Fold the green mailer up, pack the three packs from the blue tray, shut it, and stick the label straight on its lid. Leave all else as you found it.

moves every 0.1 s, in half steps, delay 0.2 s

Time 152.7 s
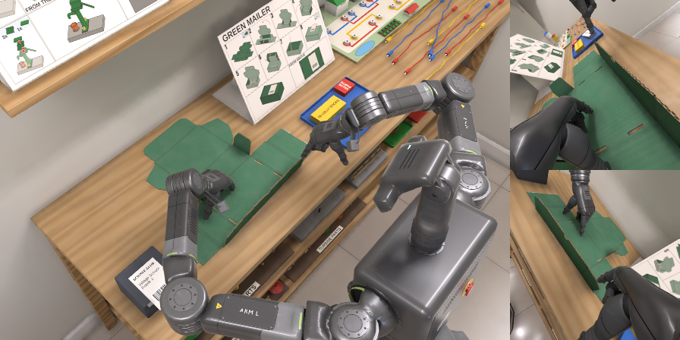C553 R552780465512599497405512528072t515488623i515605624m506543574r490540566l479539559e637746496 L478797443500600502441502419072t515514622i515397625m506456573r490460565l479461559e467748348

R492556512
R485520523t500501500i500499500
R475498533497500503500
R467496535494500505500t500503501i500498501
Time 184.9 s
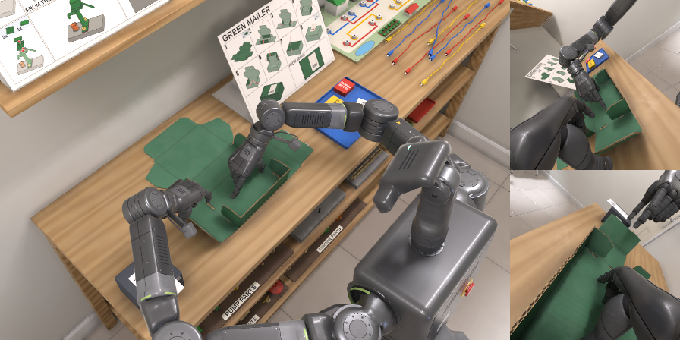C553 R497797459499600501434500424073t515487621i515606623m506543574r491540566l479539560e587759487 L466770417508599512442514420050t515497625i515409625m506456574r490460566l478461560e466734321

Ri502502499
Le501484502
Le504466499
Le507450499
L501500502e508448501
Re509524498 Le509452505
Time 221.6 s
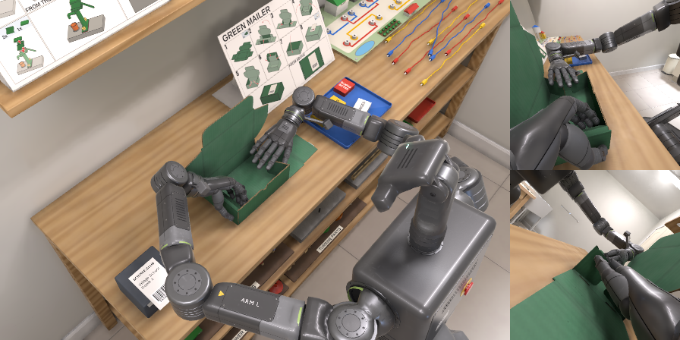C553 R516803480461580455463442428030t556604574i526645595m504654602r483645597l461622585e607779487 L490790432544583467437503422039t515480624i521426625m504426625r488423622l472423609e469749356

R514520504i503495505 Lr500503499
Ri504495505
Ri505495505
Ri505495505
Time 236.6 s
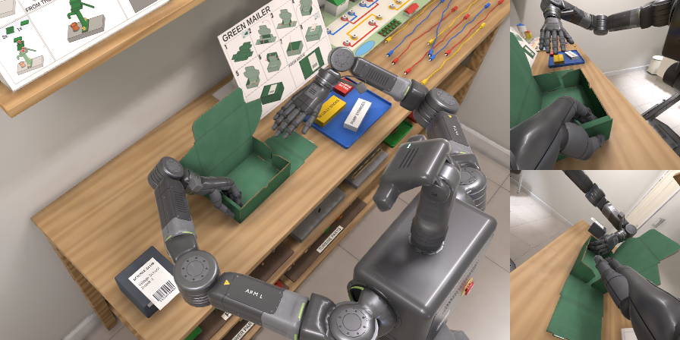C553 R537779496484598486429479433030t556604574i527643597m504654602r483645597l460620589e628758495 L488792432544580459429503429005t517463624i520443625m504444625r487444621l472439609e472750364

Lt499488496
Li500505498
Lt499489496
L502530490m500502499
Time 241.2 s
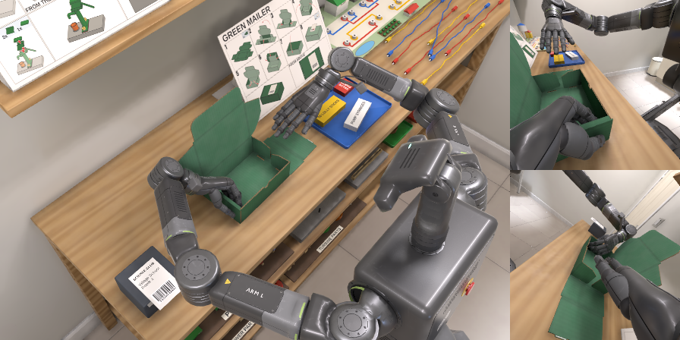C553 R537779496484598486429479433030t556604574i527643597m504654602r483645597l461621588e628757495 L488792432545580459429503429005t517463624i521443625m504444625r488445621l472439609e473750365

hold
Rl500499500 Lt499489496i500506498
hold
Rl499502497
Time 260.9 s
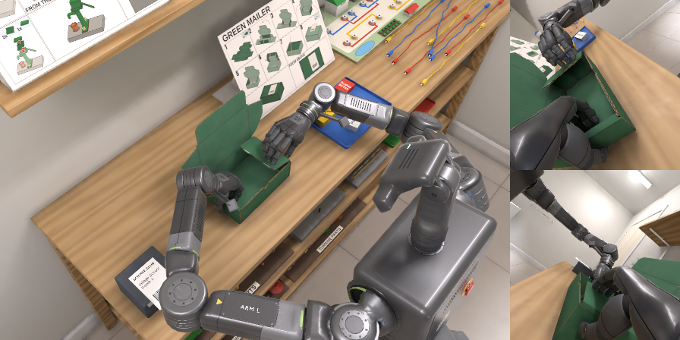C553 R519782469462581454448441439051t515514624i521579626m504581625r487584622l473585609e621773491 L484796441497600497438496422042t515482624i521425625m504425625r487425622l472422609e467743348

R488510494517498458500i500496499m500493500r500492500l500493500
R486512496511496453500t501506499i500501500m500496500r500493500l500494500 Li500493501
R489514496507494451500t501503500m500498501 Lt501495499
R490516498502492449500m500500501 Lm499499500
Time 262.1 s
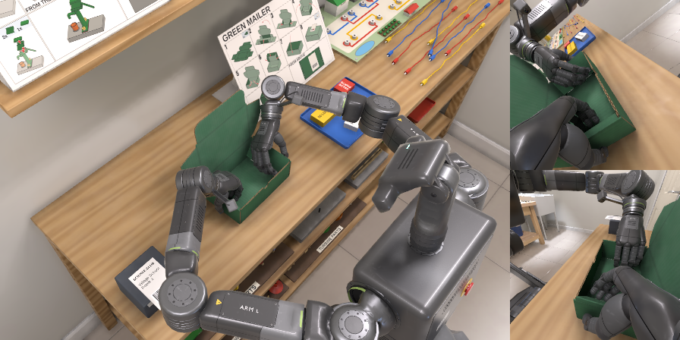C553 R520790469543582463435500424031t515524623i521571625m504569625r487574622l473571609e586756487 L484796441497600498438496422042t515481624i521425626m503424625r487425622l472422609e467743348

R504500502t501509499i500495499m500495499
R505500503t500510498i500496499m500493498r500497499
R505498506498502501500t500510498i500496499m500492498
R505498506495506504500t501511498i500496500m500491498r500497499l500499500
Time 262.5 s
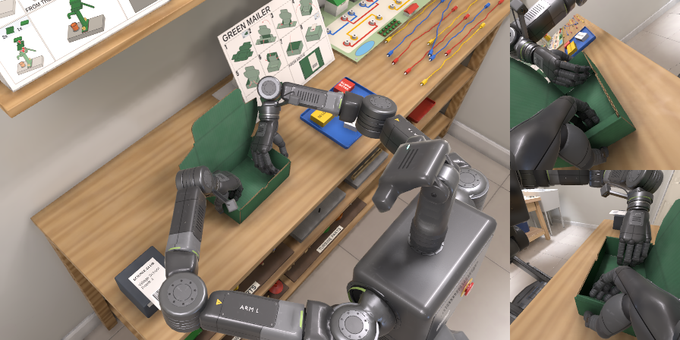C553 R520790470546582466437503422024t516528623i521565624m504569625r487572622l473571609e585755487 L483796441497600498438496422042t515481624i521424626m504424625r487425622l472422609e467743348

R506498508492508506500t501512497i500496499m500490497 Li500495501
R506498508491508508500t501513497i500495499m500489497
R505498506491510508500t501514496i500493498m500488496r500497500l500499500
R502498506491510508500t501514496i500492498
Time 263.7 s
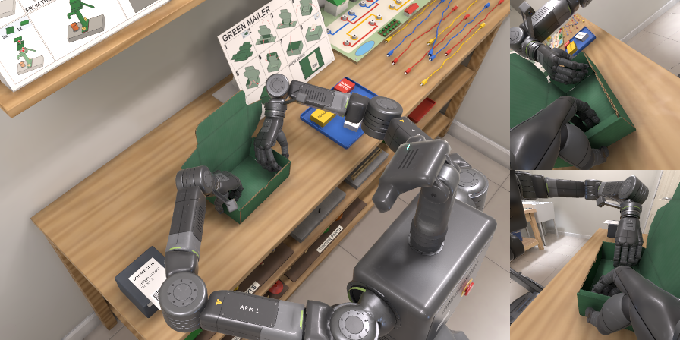C553 R521791471542581459435495424012t516535622i520561624m504563626r488567621l472568609e587758488 L484796441497600498438496422042t515481624i521425626m504424625r487425622l472422609e467743348

Rt502522491i500488496m501489495r500498500l500498500 Lm500501500
Rt502523491i500486495m501488495l500498500 Li499496501
Li499496500
Rt502524490i500485495m500487495r500498500l500498500
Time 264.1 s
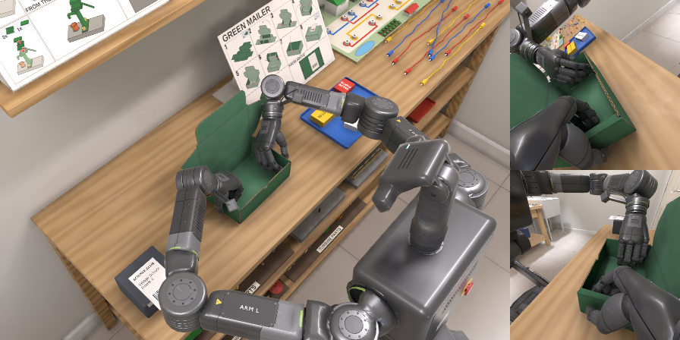C553 R522791471544581461437497423010t516536622i521560624m504562625r488565620l472565609e586757487 L484796441497600498438496422042t515482624i521425626m504425625r487425622l472422609e467743348

Rt502525488i499485494
R504502499494508502500t502526488m501487494r500498500l501498500 Li499496501m500499500
R501496504487520513500
R501492504486522514500
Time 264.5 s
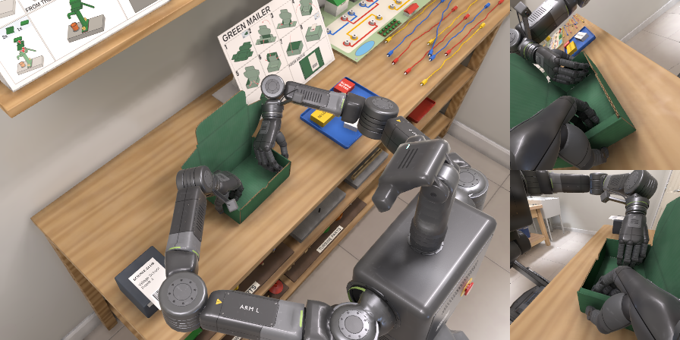C553 R522791471543581460436496423009t516536622i520559624m504561625r488563620l472564609e587758488 L484796441497600497438496422042t515482624i521425625m504425625r487425622l472422609e467743348

R501494504t503527487r500498500l500498500
R502502499501498494500e493492498
R505510493509484482500e464480488 Lt500496499i500496502m499500501
R505512493508482481500r500497499l501498499e460482486
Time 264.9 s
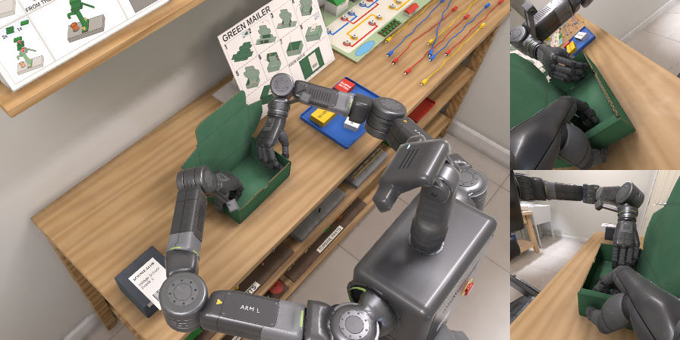C553 R522790471535582454432489428008t515536623i520559624m505560625r488562621l472562609e592759489 L484796441497600497438496422042t515482624i521425625m504425625r487425622l472422609e467743348

R505510493e476496489
hold
R506508495499498496500 Lm500499500
Lt501496500
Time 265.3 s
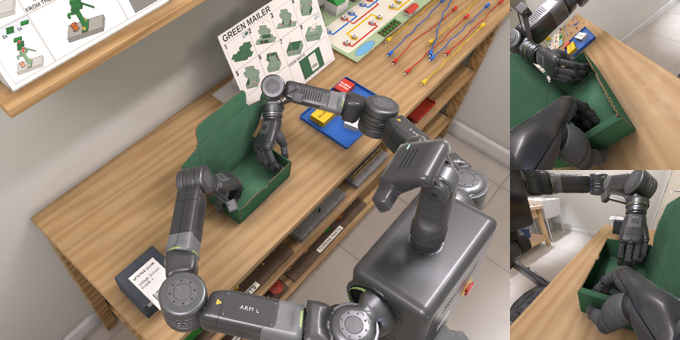C553 R522791471544581461437497423006t516537622i520558623m505558624r488560620l473560608e587757487 L484796441497600498438496422042t515482624i521425626m503425625r487425622l472422609e467743348

hold
Rt502524489i500488495m499491496r500499500
R505512496t501518493i500492497m499493497l499501500
R505518496t501513495i501494498m500494498r500500501 Lm501500500
R506522495497500493500t500509497i501496499m501495499
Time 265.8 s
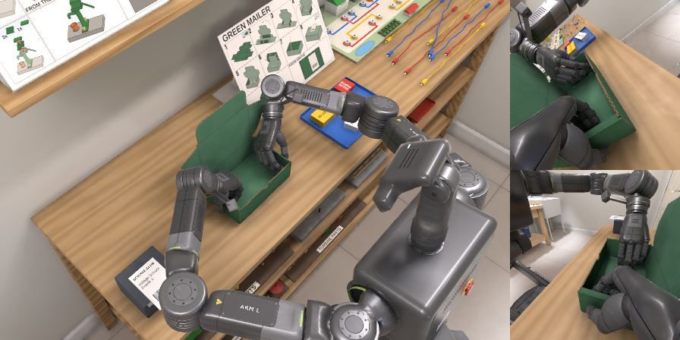C553 R522791471544581461437497422006t516537622i520558623m504558624r488560620l473561608e586757487 L484796441497600498438496422042t515482624i521425626m504425625r487425622l472422609e467743348

R506526495494500489500t500507498m500496499l500501501
R506530495490500485500t500508498i500498500m500498500
R508536494486500483500t500507498i500499500
R508538494488500482500t500507498m500499500l501499500
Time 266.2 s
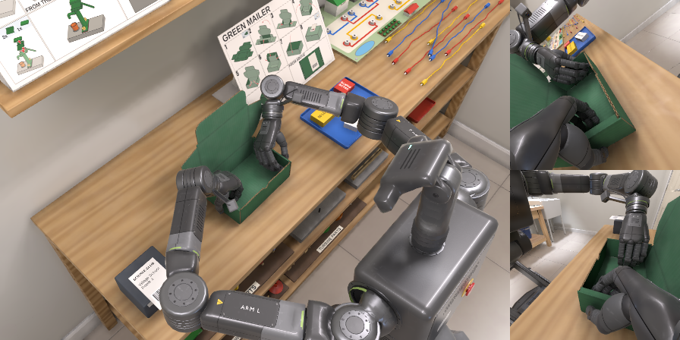C553 R522791471545580460437497422006t516536622i521558624m504558624r488560621l472562609e585757486 L484796441497600498438496422042t515482624i521425626m504425625r487425622l472422609e467743348

R507538497489502483500t501506498
R507534497
Ri500501500
Rt500507498i500499500m500499500
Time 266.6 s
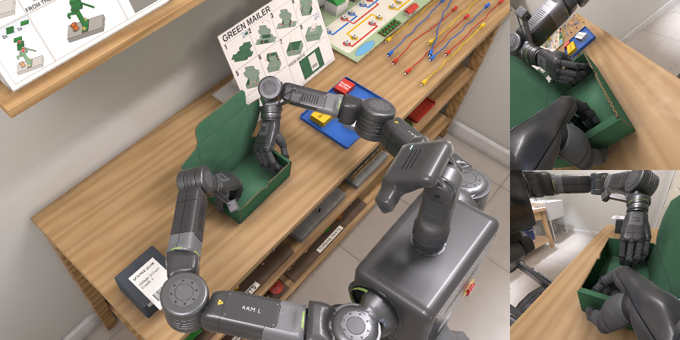C553 R522792471547579461439497421007t517535623i521558624m504557624r488560621l472561609e583757486 L484796441497600498438496422042t515481624i520425626m504425625r487425622l472422609e467743349

Li501496500
Lt502496499
hold
R507532497486504483500 Lm499500500
R507534497485504481500 Li501497501
Lt502497500
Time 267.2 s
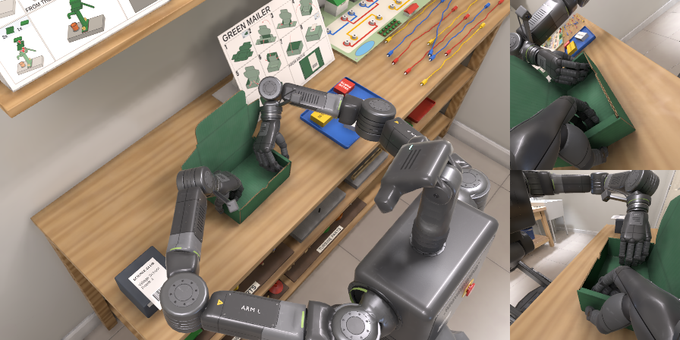C553 R522792471547579460439497421006t517535623i521557624m504556624r488560621l472561609e584757486 L484796441497600498438496422042t515481624i521424625m505424625r488425622l472422609e467743348

hold
hold
R507522497495504491500t500511497i500498499m500499499l501499500 Lt501497500
R506510498502504499500t500516495i500496498m500497499r500499500 Li501498502m500500501
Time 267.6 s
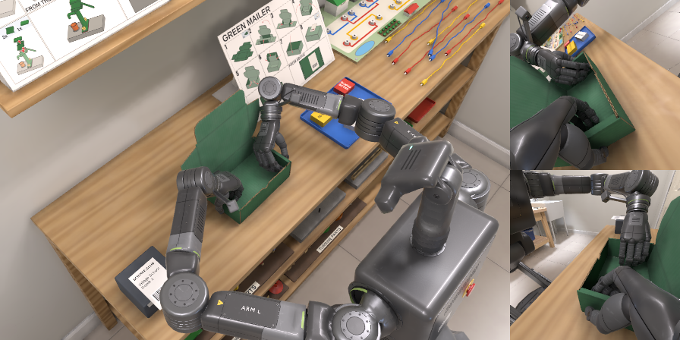C553 R522792471546579460439496421006t517535623i521557624m504556624r488560621l472561609e583757486 L484796441497600498438496421042t515481624i521424625m504425625r487425622l472422609e467743348

R506506498502504499500t499510497i500499500m500501500r499501500l501502500
R505504496496504495500t498498500i500506501m500507501r499506500l501507500
Rt498490502i500510502m500509501r500508501l501508500 Lt500496500i500497501
R502506496t498488502i500510502m500509501r500507501l500508500
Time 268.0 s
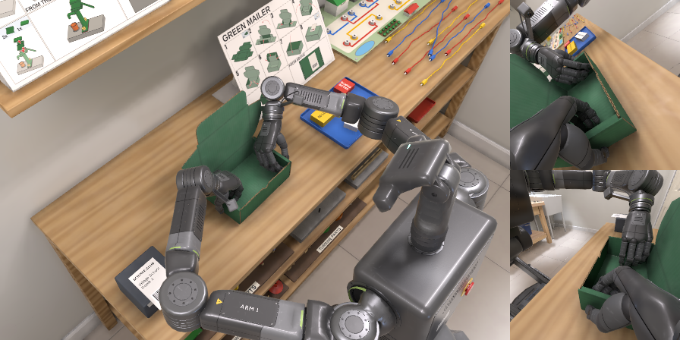C553 R522792471544582463438498422007t517536623i521559624m504559624r487561621l472563609e587757487 L484796441497600498438496422042t516482624i522425626m504425626r488425622l472422609e467743348

Ri500506501
Rt500496500i500502500 Lt499496500i499497501
hold
R503504500499502498500 L501520494494498502500t499498500i499496501m500498500r500498500l500498500
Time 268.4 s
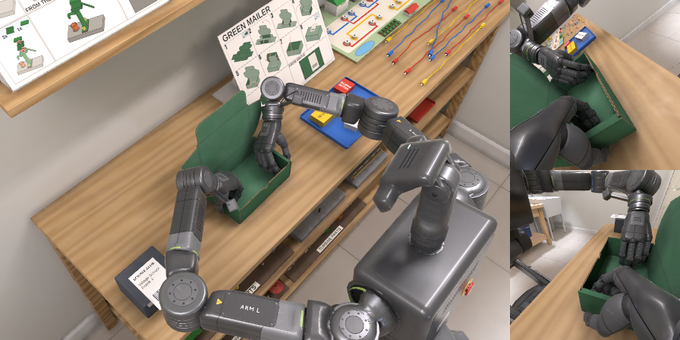C553 R522792470545581462437497422027t515525624i521568626m504568625r487568622l472570609e586757487 L484796441497600498438496422042t515481625i521425626m504425626r487425622l472422609e467743348

R501494502501502507500t500501500 L501488494495486504500t499505499i499489500m500491499r500492500l500493500
R501478502506506513500t500498500i500502500m500503500r500503500l501503500 L499450496497472503500t500507499i499487499m500489499
R501460502513514516500t500492500i500508500m500509500r500508500l501508500 L498412491501462502500t500508499m500494499l500495500e497442471
R503444500520522515500t500488500i500512500m500512500r500511500l500512500e550468527 L498396478503460500500t500504500i500500499m500499500e498434460
R504440502521524514500r500509500l500508500e550464524 L493408457503460500500i501504500e499444442
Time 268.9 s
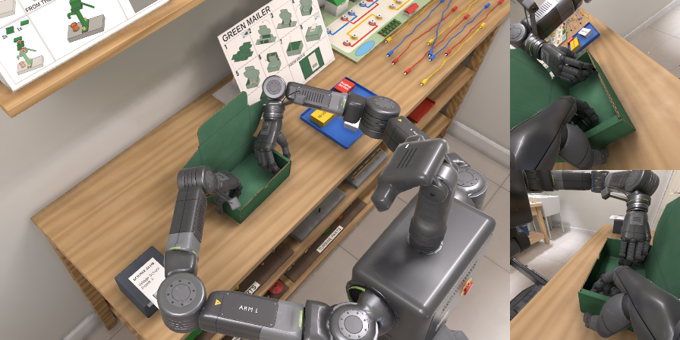C553 R521789471537585463434496425033t515523624i521571626m504571625r487572622l472574609e592756490 L483788440497600496451495413059t515487624i520413625m504415625r487417622l472416609e466737345

R504442505522526511500l500505500e548464521 L483424441503460497500e500460428
R507448512522526511500e548468518 L475442425503460497500e505472411
R514450517522526511500 L470452416503462497500
R522454524522526511500 L471458410503462497500
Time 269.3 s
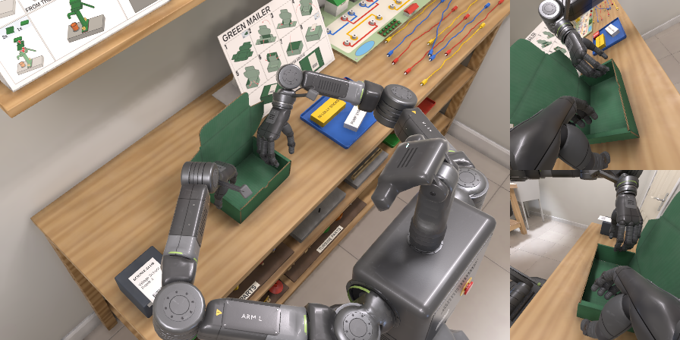C553 R522778473524593472423501437051t515514624i521580625m504580625r487580622l472583609e602749494 L480772430499600498476498403058t515489624i521417625m504416625r487417622l472415609e467728331

R529458526522526511500 L475462415503464497500
R532462530522526511500 L486476444502476499500
R534464532523526512500 L494488477
R532468533523526512500 L499498498498498501500
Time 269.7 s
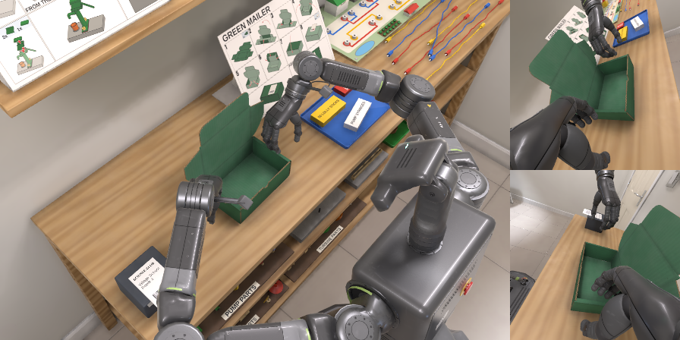C553 R525770477514597481414503450052t515514624i521580625m504580625r487580622l472583610e613744497 L475765416500600501497501400058t515489624i521417625m504417625r487417622l472415609e469727313

R531470532522524511500
R521478519515516506500
R511490507
hold
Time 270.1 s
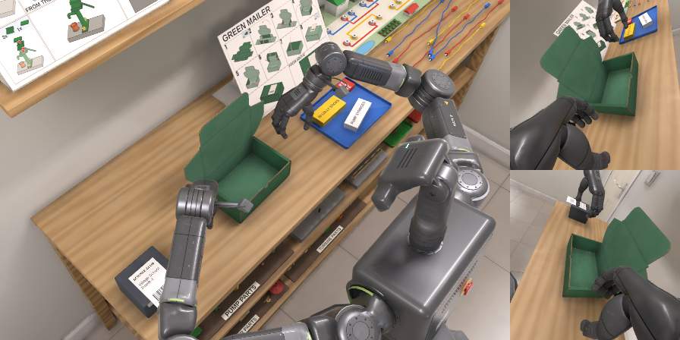C553 R531764484505600494406502465052t515514624i521580625m504580625r487580622l472583610e624741497 L475765415500600500500500400058t515489624i521417625m504417625r487417622l472415609e469727313

hold
hold
hold
hold
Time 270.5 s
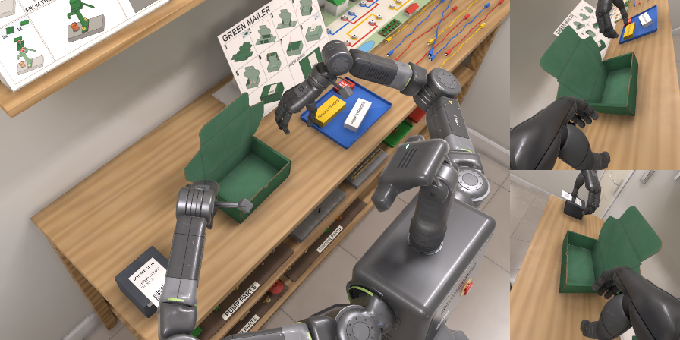C553 R531764485505600496406503467052t515514624i521580625m504580625r487580622l472583610e624741497 L475765415500600500500500400058t515489624i521417625m504417625r487417622l472415609e469727313

R505498496 L502500496
hold
hold
L502498499
hold
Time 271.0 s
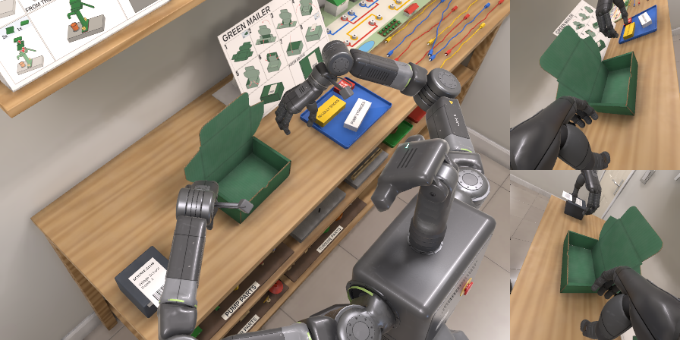C553 R532764484505600496406503467052t515514624i521580625m504580625r487580622l472583610e624741497 L475765414500600500500500400058t515489624i521417625m504417625r487417622l472415609e469727313

hold
Lt500501500i499499500m500501500
Lt500506501i498493501m500511497r500506499l501501501
Lt500514501i496486501m501532479r501527488l502516499
Lt500519499i495481499m502537461r502539469l506541485
Lt500516498i496486498m502525457r502534455l506544463
Lt501510498i498492498m501509475r502516459l504526455
Lm501502491l501506467
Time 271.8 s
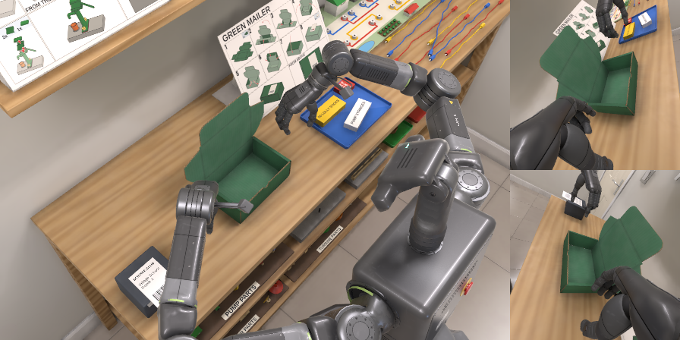C553 R532764484505600496406503467052t515514624i521580625m504580625r487580622l472583610e624741497 L475765414500600500500500400065t515505625i516399625m505453595r489452599l476446601e469727313

Lm500500495l500498487
Lr500499497l500499497
Rt500499500i499501500 Ll500500498
Rt500494501i498507501m500489495r500494498l500498500
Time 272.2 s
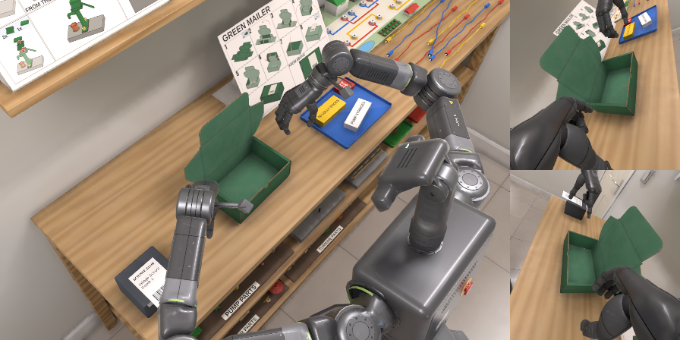C553 R532764484505600496406503467052t515514624i521580625m504580625r487580622l472583610e624741497 L475765414500600500500500400072t515512623i515394624m506457575r490460567l479461561e469727313

Rt500485501i497516501m501473480r501476488l503482498
Rt500479499i495521498m502467462r502464468l506462484
Rt500481498i496517497m502478458r502468455l506460462
Rm501491472r501485459l503476457
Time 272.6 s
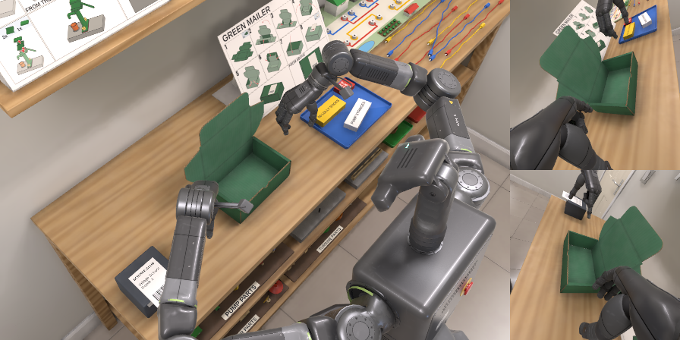C553 R532764484505600496406503467058t515503625i519593627m504559612r488563614l474571609e624741497 L475765414500600500500500400072t515512623i515394624m506457574r490460566l478461559e469727313

Rr501497477
Rm500499496
hold
R513504516500510500500t500510502i499495502r500500499l501501496
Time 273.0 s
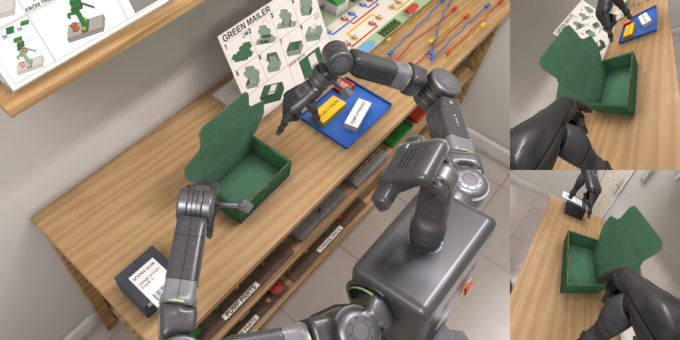C553 R532764484505600496406503467072t515488623i515606624m506544576r490540568l478538564e624741497 L475765414500600500500500400072t515512623i515394624m506457574r490460566l478461559e469727313

R531512547501530502500t500515502i499489502m500500499
R549518573503546500500t500515501i500489502e567500494
R556520586504552502500i500488500e575498491
R556520586504552502500t500505500i500492501m500500499r500500499l500500499
